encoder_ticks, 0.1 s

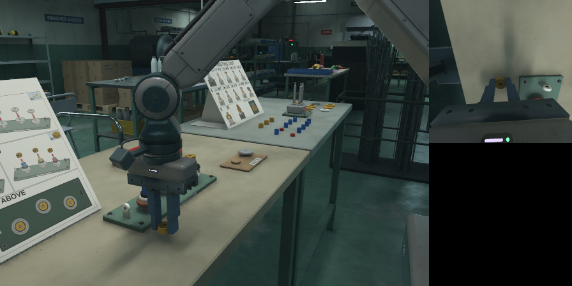R joints 7 36 26 104 -21 45 -62, 549 112 30, -1 0 -100, 100 3 -1, 24. Torso joints 493. Base. Camera 232 543 326, 44 -86 -27, -89 -46 0
2127,2462,2346,3237,1805,2556,1348,24,493,0,0,2048

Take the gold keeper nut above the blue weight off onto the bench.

2117,2475,2332,3243,1802,2534,1380,0,494,0,0,2048
